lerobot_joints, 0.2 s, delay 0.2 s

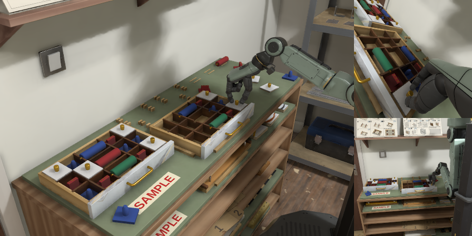R joints 25 -14 126 15 -76 -24, 451 -93 90, 2 -1 -100, 100 0 2, 10, tips 19 35 149, 21 75 151, 8 53 80, -13 50 72. Torso joints 768. Base. Camera 392 1222 777, 20 -84 -51, -97 -23 -1
{"j1.pos": 24.5, "j2.pos": -14.2, "j3.pos": 125.5, "j4.pos": 15.2, "j5.pos": -76.3, "j6.pos": -23.9, "grip.pos": 9, "thumb_x.pos": 19.2, "thumb_y.pos": 35.0, "thumb_z.pos": 148.7, "index_x.pos": 20.7, "index_y.pos": 74.8, "index_z.pos": 150.8, "middle_x.pos": 8.5, "middle_y.pos": 53.1, "middle_z.pos": 79.7, "ring_x.pos": -13.3, "ring_y.pos": 50.0, "ring_z.pos": 71.6, "t1.pos": 768.1, "forward.pos": 0.0, "left.pos": 0.0, "turn_left.pos": 0.0}

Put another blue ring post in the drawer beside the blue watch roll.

{"j1.pos": 32.8, "j2.pos": -13.7, "j3.pos": 129.9, "j4.pos": 16.7, "j5.pos": -82.1, "j6.pos": -25.5, "grip.pos": 14, "thumb_x.pos": 19.4, "thumb_y.pos": 31.1, "thumb_z.pos": 148.7, "index_x.pos": 19.7, "index_y.pos": 80.6, "index_z.pos": 149.9, "middle_x.pos": 7.9, "middle_y.pos": 52.2, "middle_z.pos": 88.1, "ring_x.pos": -13.3, "ring_y.pos": 48.3, "ring_z.pos": 78.6, "t1.pos": 768.0, "forward.pos": 0.1, "left.pos": 0.0, "turn_left.pos": 0.0}
